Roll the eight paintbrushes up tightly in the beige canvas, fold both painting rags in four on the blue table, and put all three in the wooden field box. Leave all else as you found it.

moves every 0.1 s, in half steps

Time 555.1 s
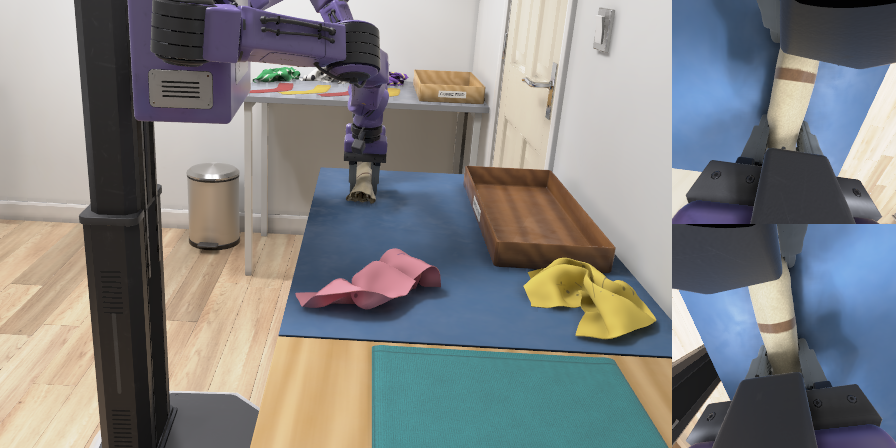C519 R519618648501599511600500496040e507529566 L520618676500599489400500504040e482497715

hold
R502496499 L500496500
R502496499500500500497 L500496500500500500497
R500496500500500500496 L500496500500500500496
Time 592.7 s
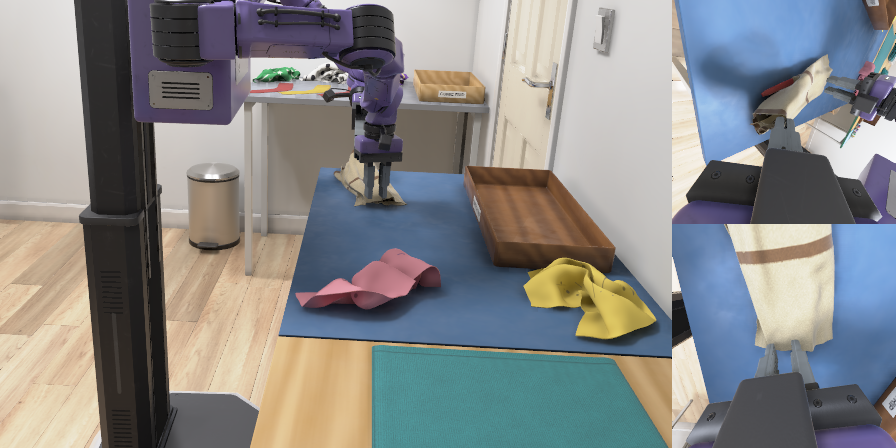C519 R525614627500600500596500527022e512522553 L517601683497570429497429430002e460503728

hold
hold
hold
hold
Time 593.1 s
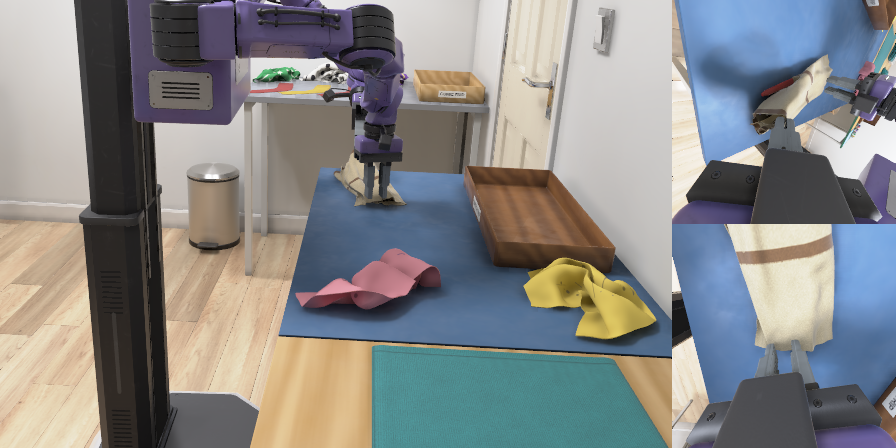C519 R525614627500600500596500527022e512522553 L517601683497570429497429430002e460503728

hold
hold
hold
hold
hold
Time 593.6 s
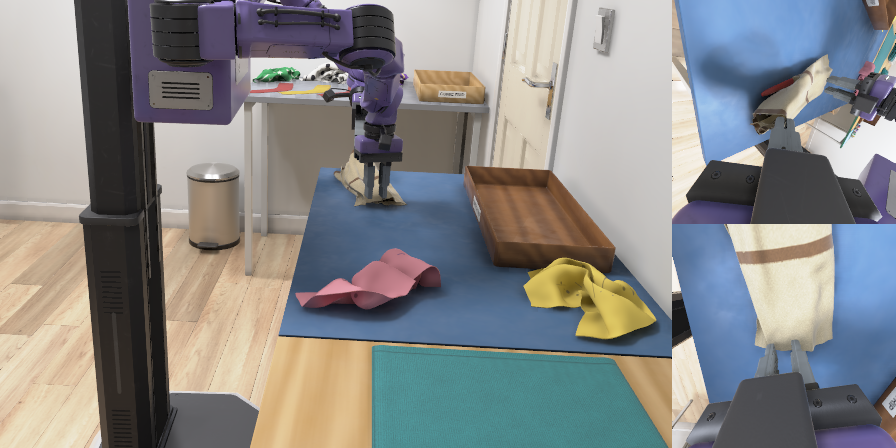C519 R525614627500600500596500527022e512522553 L517601683497570429497429430002e460503728

hold
R497498500500502500500
R494498500500504500500
R490498501500506500500
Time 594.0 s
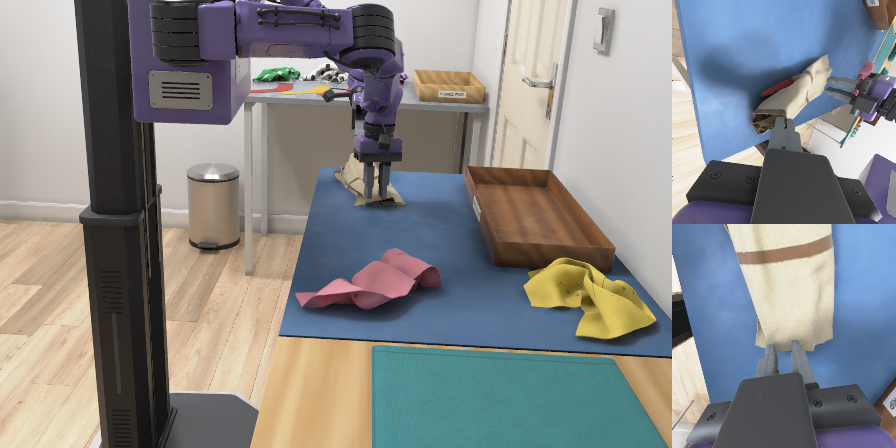C519 R525613627500600500597500526022e512522553 L518601683497570429497429430002e460503728

R486498502500510500500
R479500503500512500500e500500503
R477502504499512498500
R476504505499512498500
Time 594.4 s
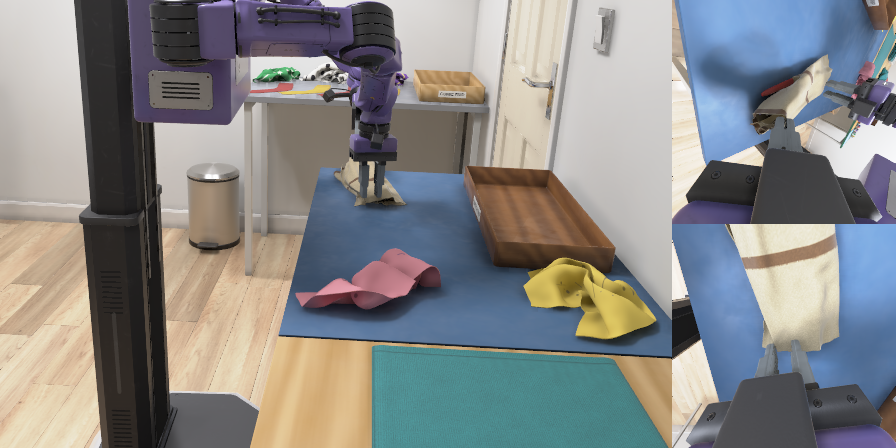C519 R522613628500600500598500521022e512521553 L517601683497570429497429430002e460503728

R477508504500512500500
R477512504500512500500
R480516504502512499503
R484518503502512499500
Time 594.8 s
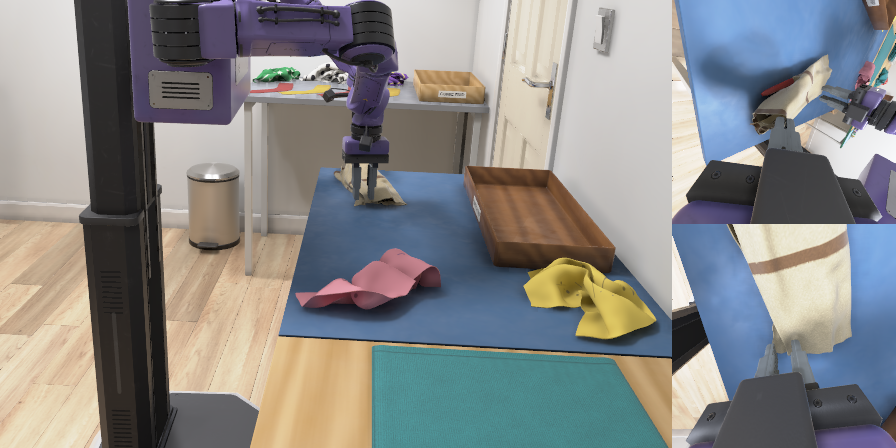C519 R518615629501600500599499513025e512521555 L517601683497570429497429430002e460503728

R487520503500512500500
R490518501500510500500
R496514501
R500508500500504500497
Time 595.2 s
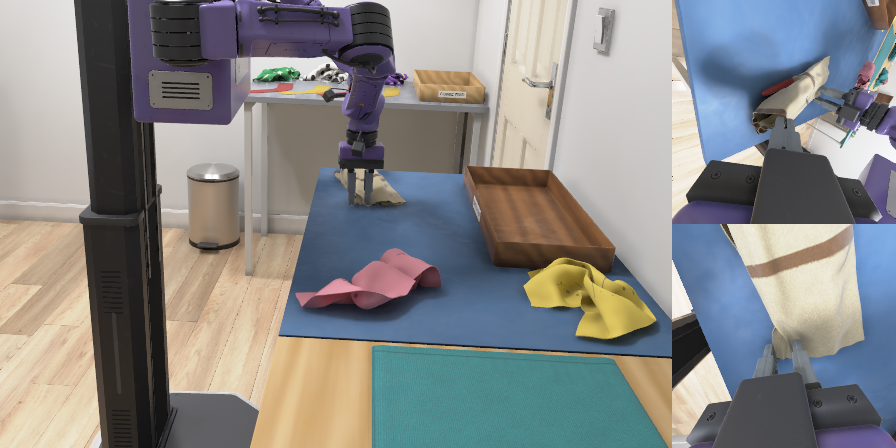C519 R516618629501600500600499507025e511522556 L517601683497570429497429430002e460503728

R500504500500502500509
hold
hold
hold
hold
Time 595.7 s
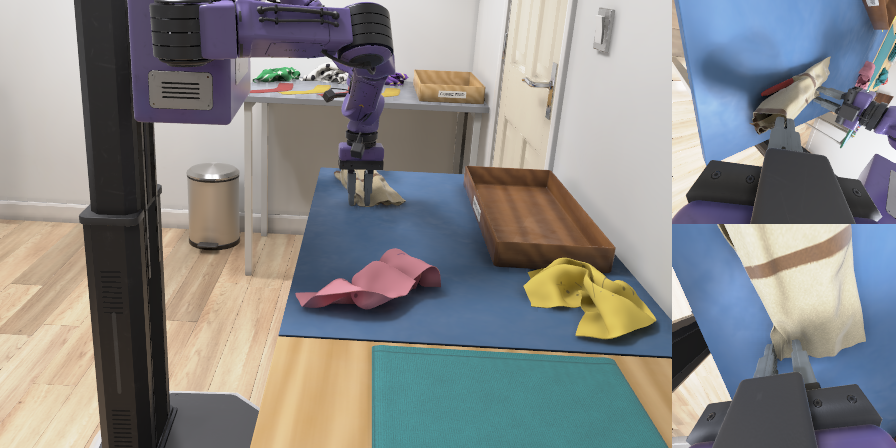C519 R516619629501600500600499506024e511522556 L517600683497570429497429430002e460503728

hold
R502502499500500500496
R504502499
R504502499500500500496
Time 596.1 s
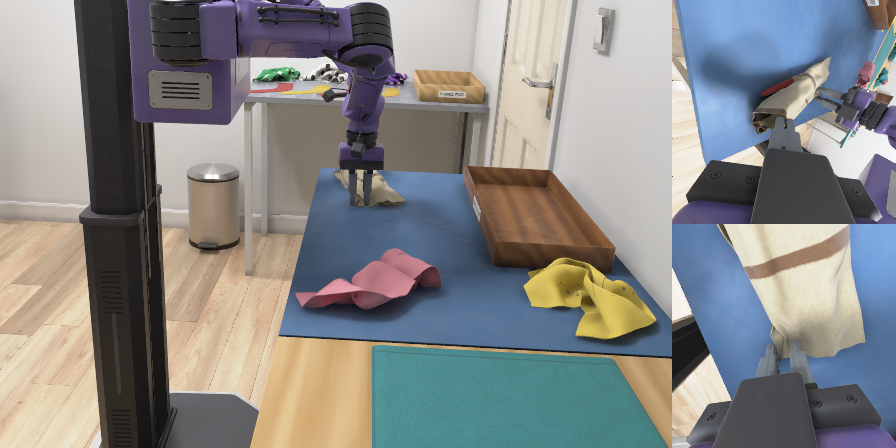C519 R516619629501600500600499506016e511522556 L517600683497570429497429430002e460503728

R507502499 L500500500
R506502500500500500496
R507502499
R504502499500500500497
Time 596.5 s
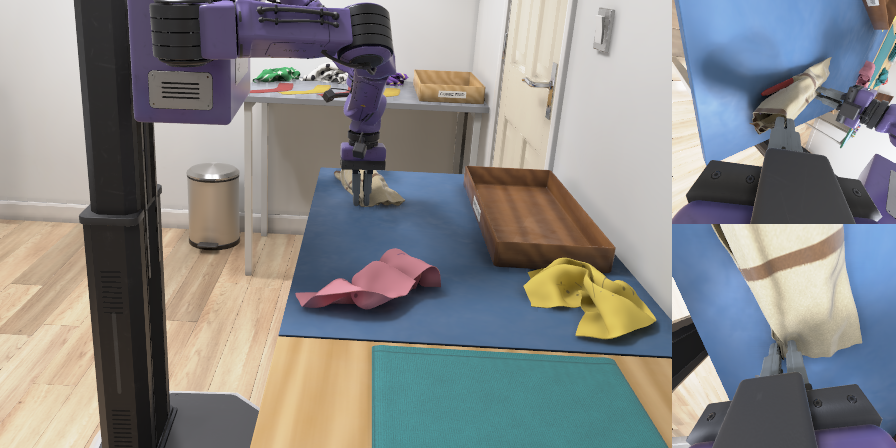C519 R517619629501600500600499506012e511522556 L517601683497570429497429430002e460503728

R504502499
R504502499500500500497
hold
R502502499500500500497
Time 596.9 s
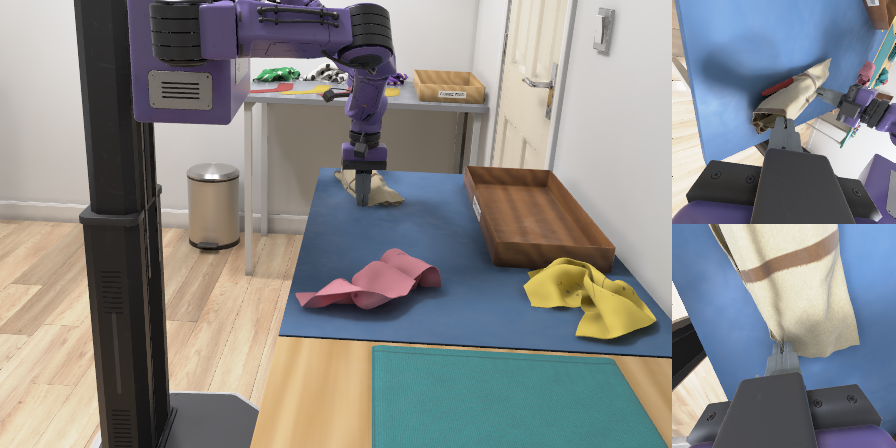C519 R518619629501600500600499506003e511522556 L517601683497570429497429430002e460503728

hold
hold
R500502500500500500506
hold
R502498499 L500500500500498503500
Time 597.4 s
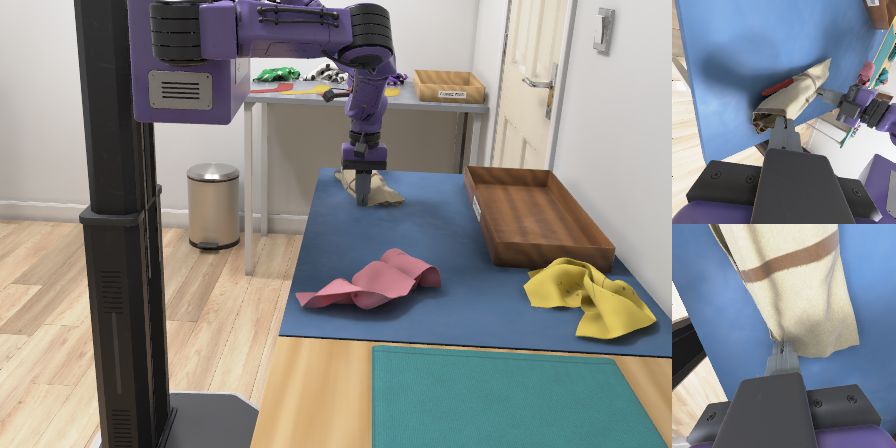C519 R518619629501600500600499506003e511522556 L517601683497570429497429430002e460503728

R502494499 L500500500498494507500
R502488499 L503500500498490513500
R502482499500498500500e502498493 L503498500494486518500
R503476500 L503498500491482523500
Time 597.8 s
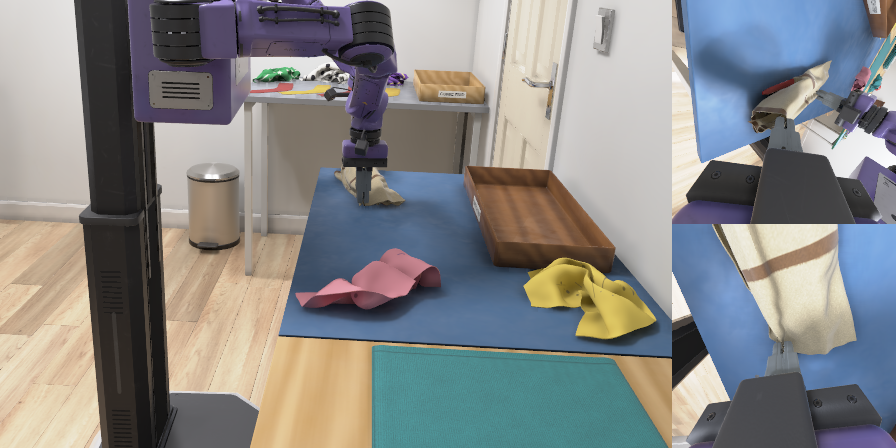C519 R518617629501600500600499506003e511521556 L518601683496569428504428431002e461503727

R506472500 L503498500490480528500
R507468499498498501500 L503498500489478530500
R508466501 L503500500489476533500
R511466501498496501500 L503500500489474533500
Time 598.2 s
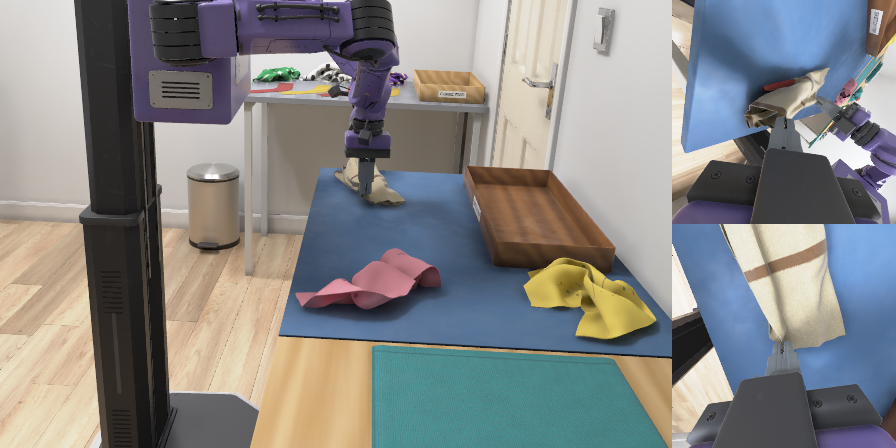C519 R519611629501600500600499507003e512519554 L518600683494563422528427438002e464504727

R511468501 L506498500488474535500
R514468501501496502500 L506498500488474535500
R514468501 L506498500488474535500
R516468500500496500500 L506500500489474533500
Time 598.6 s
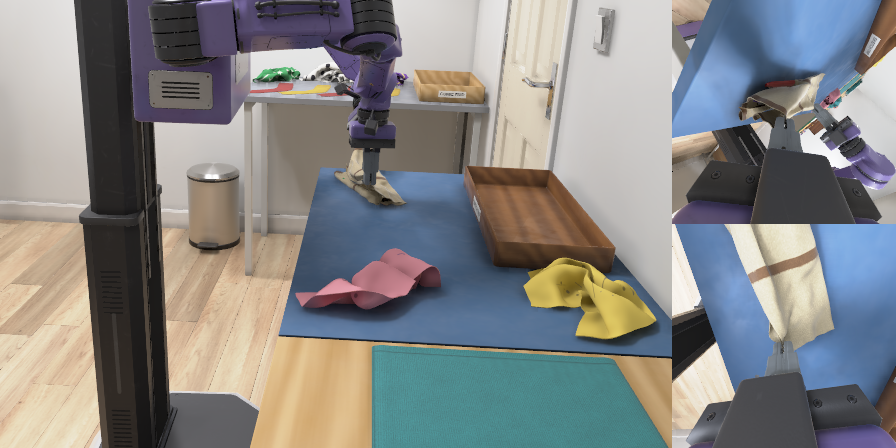C519 R522606629500600500600500510003e512516554 L519600683494556417552431450002e467506726

R517468501500496500500 L506500500489474533500
R520470501500496500500e500492494 L506500500491474535500
R520472501500496500500e502500496 L506500500492476536500
R523474502500496500500e500496497 L506500500493478538500
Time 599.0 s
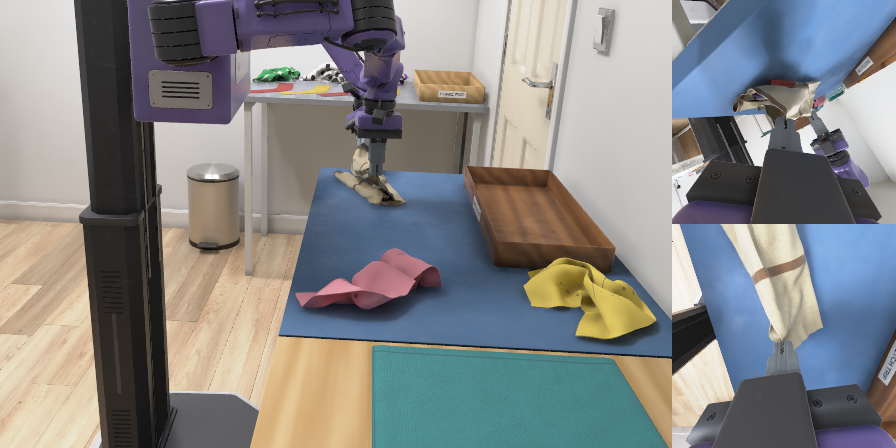C519 R525601630500600500599500512003e512514553 L520600684496550413571441462002e470507725

R525476502500494500500e500496500 L506500500493480538500
R527476503e500498503 L506500500493482538500
R527478503500494500500 L506500500493482541500
R528480505 L506500500493482541500
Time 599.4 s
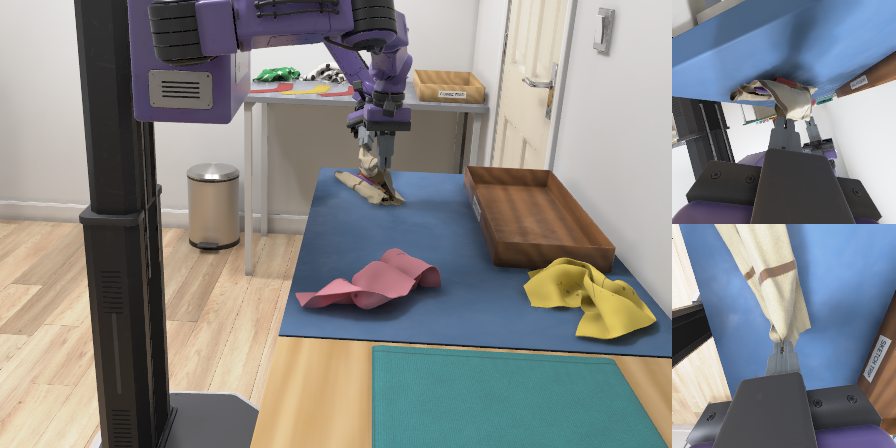C519 R529597630500600500599500515003e512514553 L521600684494546411585456472002e474509723

R530482503500496500500 L507500499494482539500
R531484505500496500500 L508500501494482539500
R531486505500496500500 L508502501494482539500
R531490505500496500500 L507502502494482539500
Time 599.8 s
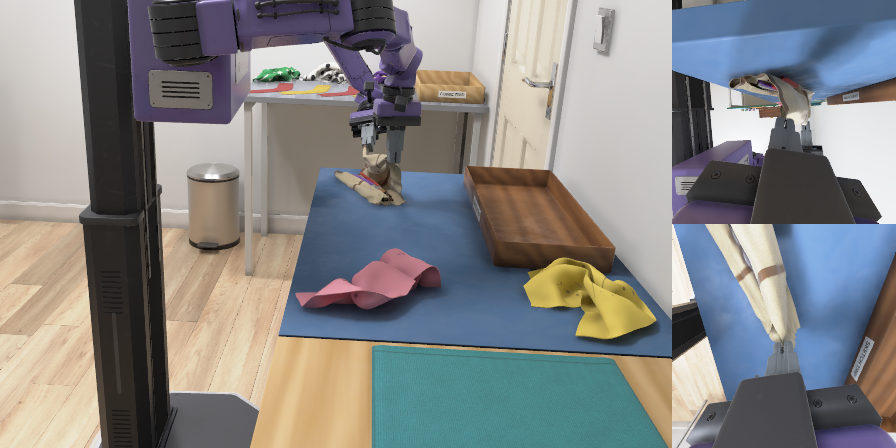C519 R534594631500600500598500517003e511514554 L523600684494540409596479484002e477510722

R534492505 L507502499494482539500
R534492505502496499500 L506500500495482536500
R528494505 L506500500495484534500
R522496504 L506500500497486527500
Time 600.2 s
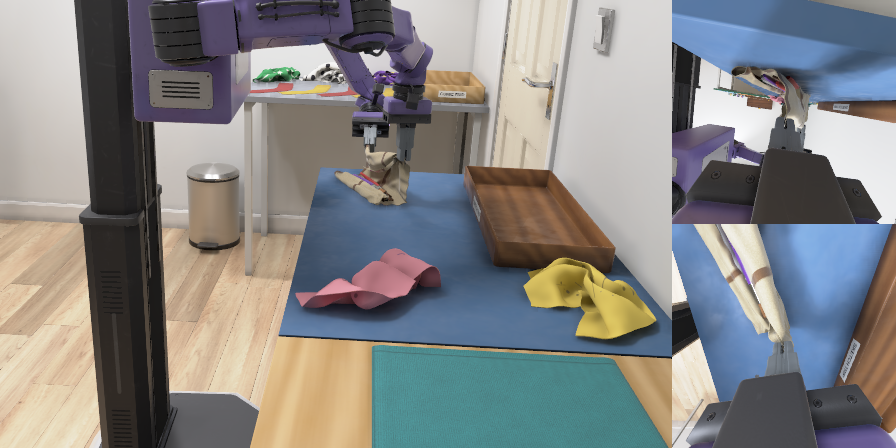C519 R540593632500600500598500519003e511515556 L524600684495536407600500494002e479512721

R517498504499498498500 L504500499497490521500
R513498502 L503500500499494514500
R508498501 L503500500499496508500
L500500500498498504500
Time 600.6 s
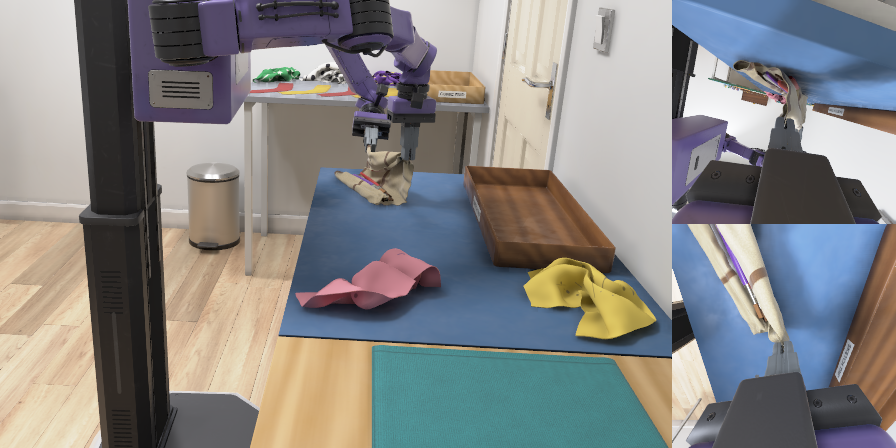C519 R542593633500600500598500520003e511516558 L524601684496535406600508498002e480513720

hold
R500500500
L500500500
hold
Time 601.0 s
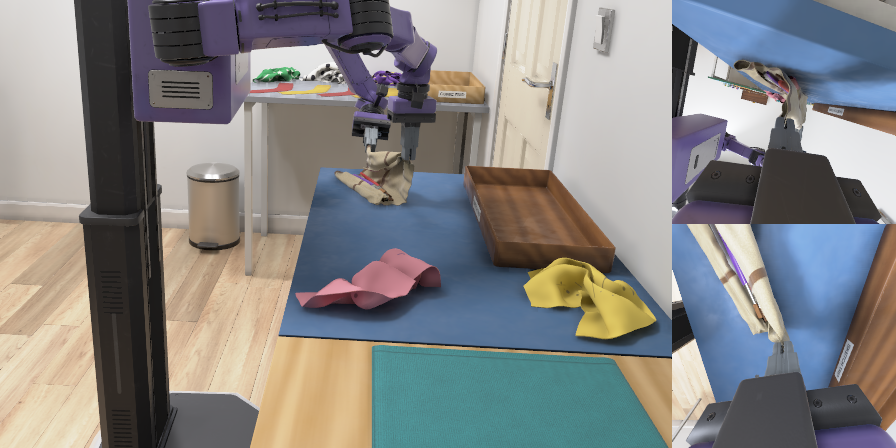C519 R542593633500600500598500520003e511516558 L524601684496534406600508498002e480513720

hold
hold
hold
hold
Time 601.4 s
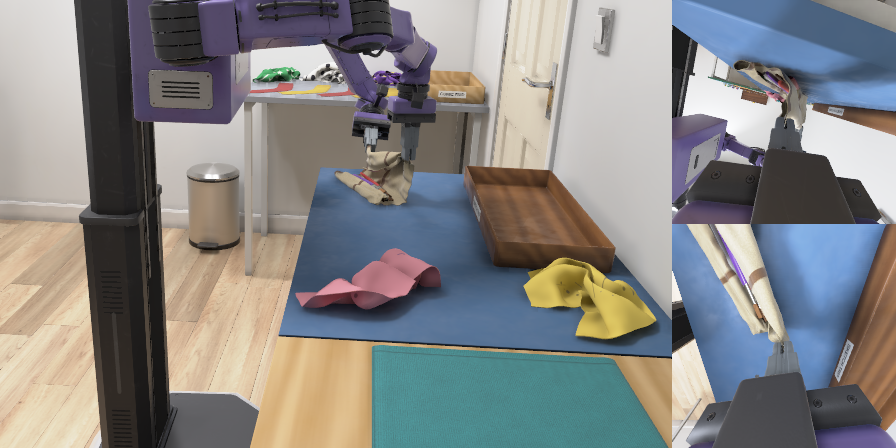C519 R542593633500600500598500520003e511516558 L524601684496534406600508498002e480514720

hold
hold
hold
hold
hold
